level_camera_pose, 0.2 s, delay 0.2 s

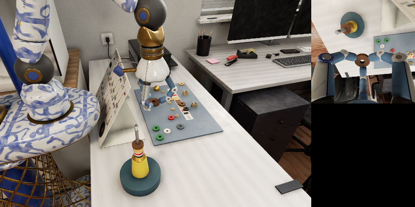R -9 337 483, 1 100 0, 37 -1 93, 30, tips 0 -24 132, 19 11 132, -19 11 132. Base. Camera 607, -1 57 82, 100 1 0
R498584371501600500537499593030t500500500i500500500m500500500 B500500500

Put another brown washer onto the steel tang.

R486581354500600500537500593015t500503499i496498498m504497498
